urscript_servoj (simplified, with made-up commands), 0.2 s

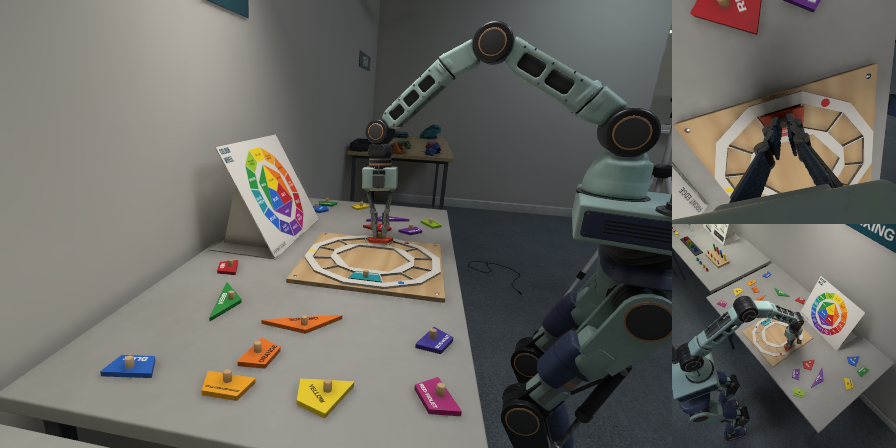R joints -4 54 -1 82 8 50 73, 580 62 50, -10 8 -99, -96 -27 8, 11. Torso joints 376. Base. Camera 158 1180 427, 43 -85 -29, -89 -46 4
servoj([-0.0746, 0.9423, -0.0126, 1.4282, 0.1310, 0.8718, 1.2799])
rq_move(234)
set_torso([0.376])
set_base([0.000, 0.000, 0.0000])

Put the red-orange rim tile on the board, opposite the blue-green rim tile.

servoj([-0.0772, 0.9520, -0.0172, 1.4120, 0.1279, 0.8758, 1.2827])
rq_move(255)
